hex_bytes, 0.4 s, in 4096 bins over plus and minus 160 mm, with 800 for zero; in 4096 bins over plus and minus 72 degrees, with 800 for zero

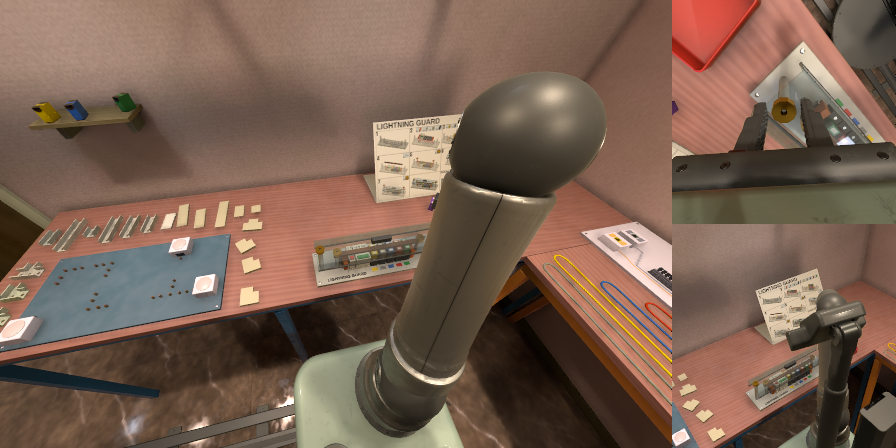R 311 517 438, 0 100 0, -45 0 -89, 34. Base. Head -12 49. Camera 633, 0 75 66, 100 0 0

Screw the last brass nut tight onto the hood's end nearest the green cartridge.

8008008007FD802338AFB800800800800800
